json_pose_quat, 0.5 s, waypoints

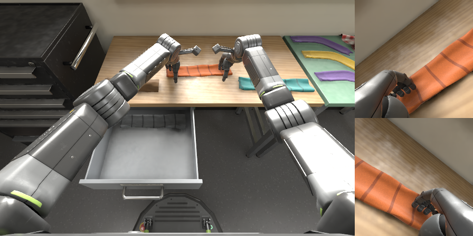R 716 -222 800, -5 5 -100, 100 0 -5, 70, tips 15 4 124, 21 89 125, 4 89 125, -13 89 122, -28 91 108. L 703 7 801, -5 -5 -100, -100 0 5, 70, tips 15 -5 125, 21 -89 125, 4 -89 126, -13 -90 122, -26 -88 109. Base. Head 0 52. Camera 109 -1 1323, 55 0 -84, 0 -100 0
{"right": {"position": [0.716, -0.222, 0.800], "rotation": [0.038, -0.709, -0.704, 0.000], "gripper": 0.070, "thumb": [0.015, 0.004, 0.124], "index": [0.021, 0.089, 0.125], "middle": [0.004, 0.089, 0.125], "ring": [-0.013, 0.089, 0.122], "little": [-0.028, 0.091, 0.108]}, "left": {"position": [0.703, 0.007, 0.801], "rotation": [0.037, 0.708, -0.705, -0.001], "gripper": 0.070, "thumb": [0.015, -0.005, 0.125], "index": [0.021, -0.089, 0.125], "middle": [0.004, -0.089, 0.126], "ring": [-0.013, -0.090, 0.122], "little": [-0.026, -0.088, 0.109]}, "base": [0.000, 0.000, 0.000], "head": [0.000, 0.907]}

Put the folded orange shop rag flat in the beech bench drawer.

{"right": {"position": [0.716, -0.220, 0.800], "rotation": [0.033, -0.708, -0.705, -0.004], "ring": [-0.013, 0.090, 0.122]}, "left": {"position": [0.701, 0.009, 0.801], "rotation": [0.033, 0.708, -0.706, 0.006], "thumb": [0.015, -0.004, 0.124], "little": [-0.027, -0.091, 0.108]}, "head": [-0.002, 0.906]}
